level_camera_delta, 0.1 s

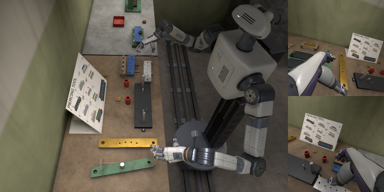R 56 1010 1127, -9 90 -42, -99 -10 0, 68, tips 15 6 125, 21 89 126, 4 90 125, -12 90 122, -28 92 108. L 138 988 483, -28 64 72, 93 -1 37, 96, tips 15 12 123, 21 -106 124, 4 -106 125, -13 -107 122, -28 -104 102. Base. Camera 1219, 3 79 61, 100 -4 0

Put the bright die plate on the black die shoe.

R512552512515494495501t500499500i500501500m500500500r500500500 L500502500499500501500 B500500500
